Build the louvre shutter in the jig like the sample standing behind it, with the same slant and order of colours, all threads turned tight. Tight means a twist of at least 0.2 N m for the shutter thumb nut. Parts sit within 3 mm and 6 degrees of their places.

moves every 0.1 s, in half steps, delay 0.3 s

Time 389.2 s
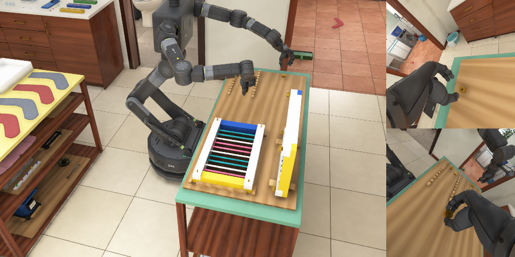C539 R564758649501600501524499597019t515530624i524564625m506563625r490542557l478541552e485714629 L637766737500600501409501459040t515481625i523426626m506426625r490459566l478461559e567714792

R484496479
R495498496499498502500
R499498504t501508498m500497499
Rt501507499i499495499m500498499
Rt501506499i499496499r500499501l500500501
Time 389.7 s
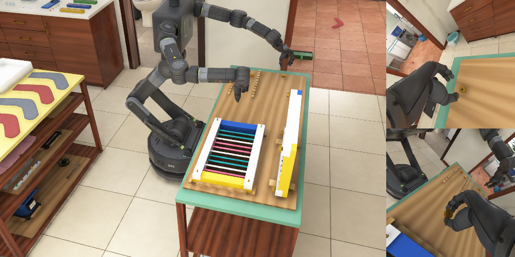C539 R554757634501600500510500600019t515530624i524564626m506563625r490543556l478542551e482712628 L637767737500600501409501459040t515481625i523426626m506426625r490459566l478461559e567714792

Rt501505499m500499499r500499502
Rt501504499i500497499l501499502
R500496506t501503499r500499503l501499503 L499496504
Ri500498499m501500500r500499503l501499503
Rt501505499i499497499
